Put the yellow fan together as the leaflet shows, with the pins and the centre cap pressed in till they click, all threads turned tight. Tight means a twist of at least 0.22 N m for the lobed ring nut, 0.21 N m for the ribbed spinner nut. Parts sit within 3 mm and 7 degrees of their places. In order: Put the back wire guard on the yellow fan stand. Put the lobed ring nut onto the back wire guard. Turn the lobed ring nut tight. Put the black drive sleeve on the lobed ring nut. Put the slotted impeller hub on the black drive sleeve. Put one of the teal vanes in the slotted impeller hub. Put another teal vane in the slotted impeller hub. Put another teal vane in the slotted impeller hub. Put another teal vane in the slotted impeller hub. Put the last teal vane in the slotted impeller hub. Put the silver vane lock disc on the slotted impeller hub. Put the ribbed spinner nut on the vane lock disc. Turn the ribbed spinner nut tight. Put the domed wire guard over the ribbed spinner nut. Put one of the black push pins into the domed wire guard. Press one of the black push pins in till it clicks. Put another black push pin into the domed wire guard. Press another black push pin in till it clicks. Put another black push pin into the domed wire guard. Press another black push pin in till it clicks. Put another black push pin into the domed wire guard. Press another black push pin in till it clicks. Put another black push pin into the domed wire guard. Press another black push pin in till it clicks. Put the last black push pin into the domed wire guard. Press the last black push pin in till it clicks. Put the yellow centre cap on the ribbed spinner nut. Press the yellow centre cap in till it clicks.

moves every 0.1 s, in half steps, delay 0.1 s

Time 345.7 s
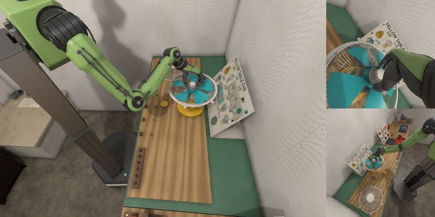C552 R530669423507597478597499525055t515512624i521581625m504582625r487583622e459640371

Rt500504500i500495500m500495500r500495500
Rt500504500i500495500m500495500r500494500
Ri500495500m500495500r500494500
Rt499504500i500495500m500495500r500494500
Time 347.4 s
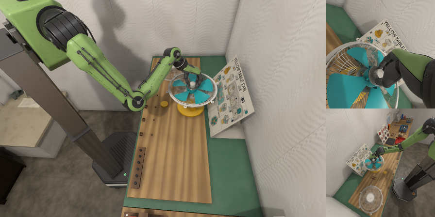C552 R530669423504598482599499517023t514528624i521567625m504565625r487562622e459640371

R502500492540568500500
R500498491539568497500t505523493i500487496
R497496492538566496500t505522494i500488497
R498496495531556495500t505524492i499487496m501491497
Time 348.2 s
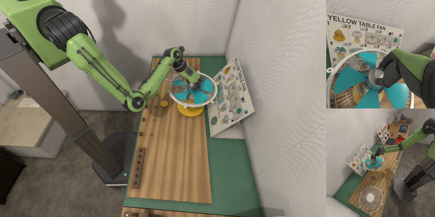C552 R531669422508597524582507443023t513526624i522565625m504564625r487559622e459640369

hold
Rt508531488
Rt504516496i500493498m500495499
Rt499500500i501500500m500499500r500499500
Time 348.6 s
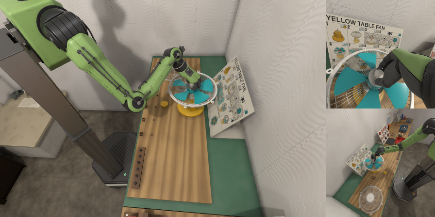C552 R531669422509597524581507442023t513526625i521565625m505564625r488560621e459640369

Rt500499500i501501500m500502500r500502500
Rt500498500i500503500m500503500r500503500
Rt500498500i500504500m500504500r500505500
Rt501493499i500508500m500508500r500512500
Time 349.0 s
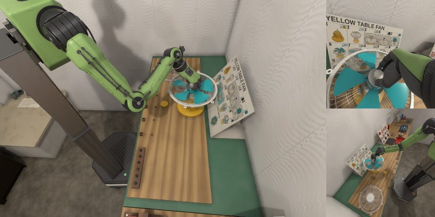C552 R531669422509597525581507442028t513523625i522567625m505565625r488561621e459640369

Rt502490499i499511500m500512500r500515500
Rt502493499i499508500r500513500
Rt501497500r500508500
hold
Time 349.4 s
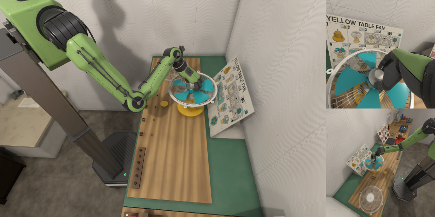C552 R530669422509596525581507442047t514515624i521577625m505576625r487576622e459640370

R501502503487478503500
R502502505467440504500
R501502507451414505500
R498502508445406502500
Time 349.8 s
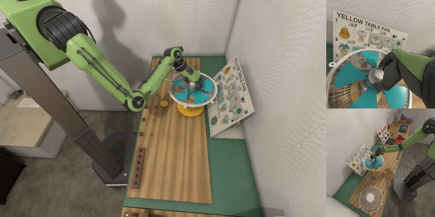C552 R530669422504599515591503458048t514515624i521578625m505578625r487579622e459640370

R497502510453416501500
R496500507463434497500
R497500505477458497500
R497500501
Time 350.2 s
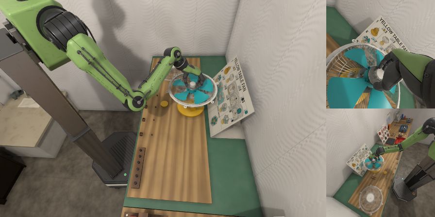C552 R530669423505598482599498517048t514515624i521578625m505578625r487579622e459640371

R500500500498496499500
R500500500
hold
Rt501506500i500495500m499495500r500495500
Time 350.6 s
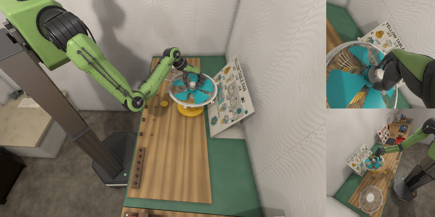C552 R530669423507597478597499525048t514515624i521578625m505578625r487579622e458640371

hold
Ri500495500r500495500
Rt500504500i500495500m500495500r500495500
Rt500504500i500495500r500495500
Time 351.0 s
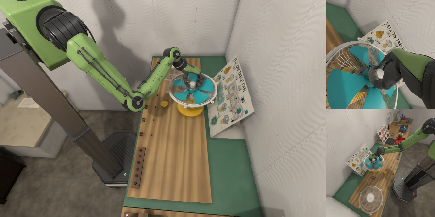C552 R530669423507597478597499525038t515520624i521573625m504573625r487574622e458640371

Ri500495500m500496500r500495500
Rt500504500i499500500m500495500r500495500
Rt500504500i500501500r500495500
Rt500504500i500501500m500495500r500495500
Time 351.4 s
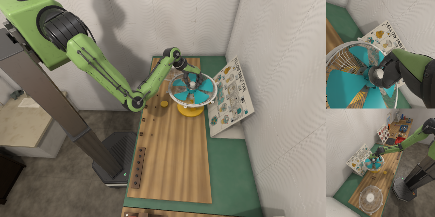C552 R530669423507597478597499525030t515524624i521570626m504568625r487568622e458640371

Rt500504500m500495500r500495500
Rt500502500m501500500r500495500
Rt500509498i500494499m501498499r500499500
Rt501518494i500489497m501495497
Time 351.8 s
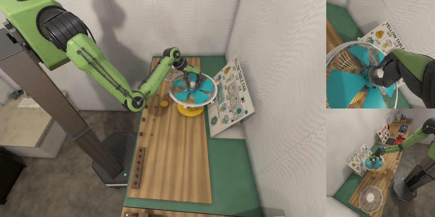C552 R530669423507597478597499525027t515527625i521571626m504566626r487561622e458640371

Rt502526491i499484496m500491497
R500500500508514502500t502521493i499487497m500492497
R503500499523542503500t501519494i499488497r500499500
R504500497534562504500
R503500495539568502500t504521494i500488497
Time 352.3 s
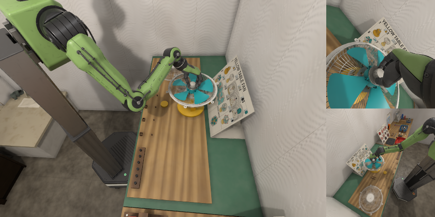C552 R530669423503599485599498511023t514529624i521568625m504566625r487562622e459640371

R502500492539568497500t506524492i500487497m500492498
R500498491540568495500t507527490i499485495m500491497
R499496493535562497500t508529489
R500496496525548499500
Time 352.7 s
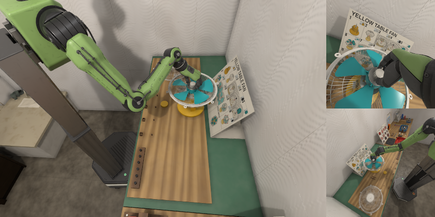C552 R530669423502599510595501468023t512529624i522567625m504565625r487562622e459640370

R501496498516530499500
R500496500507514499500
Rt511530488i499488496m501493498
hold
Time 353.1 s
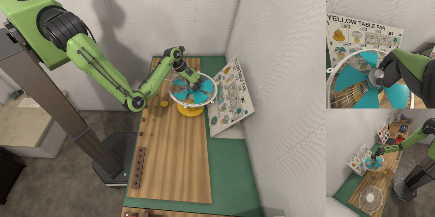C552 R530669422508597524581507442023t511528624i521566625m504564624r488563621e459640370

hold
Rt506516496i500494499m500496499
Rt499500500i500499500m499500500r500501500
Rt499499500i500501500m499501500r500502500
Rt500498500i500503500m500503500r500504500
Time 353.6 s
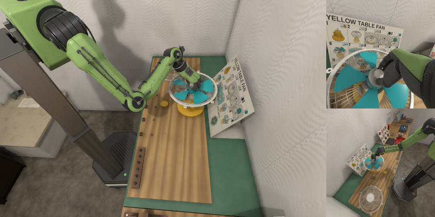C552 R530669422509597524581507442024t511526625i521566625m504565625r488562621e459640369

Rt501498500i500504500m500504500r500505500
Rt502492499i500509500m500509500r500511500
Rt503488499i500511500m500511500r500513500
Rt503491499i500507500
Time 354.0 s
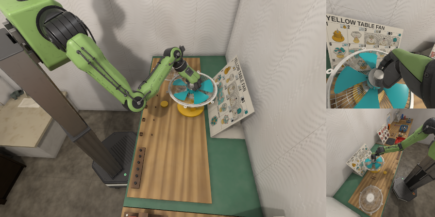C552 R531669422509597524581508442031t511523625i521570625m504568625r488567621e459640370

Rt502497500
hold
R499502502488478501500t501501501m500501501
R502502505467440504500
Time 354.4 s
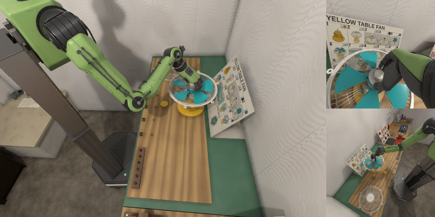C552 R531669422509597525581508442049t514514624i521578625m504578625r488578621e459640370

R501502507451414505500
R500502509447406503500
R498502508451416500500t500501500
R496500507463434497500
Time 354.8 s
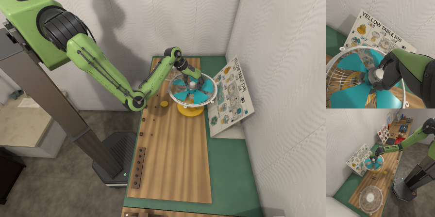C552 R530669423501600496600499491049t515515625i521578625m504579626r488579621e459640371

R496500504477458497500
hold
R499500502498496499500
hold
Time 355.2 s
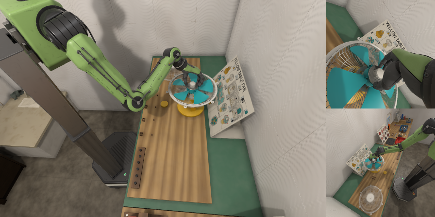C552 R530669423507597478597499525048t515515625i521578625m504579626r488579621e458640371

hold
Rt500506500i500495501m500495500r500495500
hold
Ri500495500m500494500r500495500
Rt500505500i500493500m500494500r500495500
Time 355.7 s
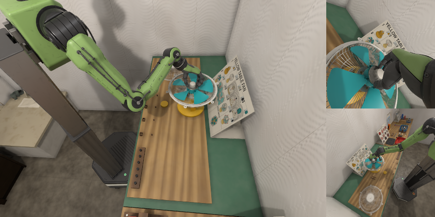C552 R530669423507597478597499525044t515518625i521576626m504576626r488576622e458640371

Rt500505500i500493500m500494500r500495500
Rt500505500m500494500r500495500
Rt500505500i500499500m500494500r500495500
Rt500505500m500494500r500495500
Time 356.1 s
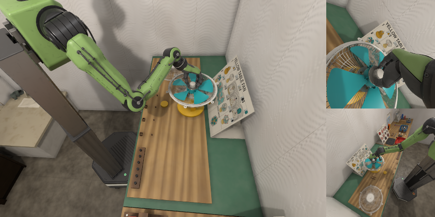C552 R530669423507597478597499525030t515524625i521569626m504569626r488570622e458640371

Rt500503499i500500499m500497499r500495500
Rt501511497i499490498m500497498r500494500
R500500500t502521493i499483496m501494497
Rt502525491i499482495m501492497
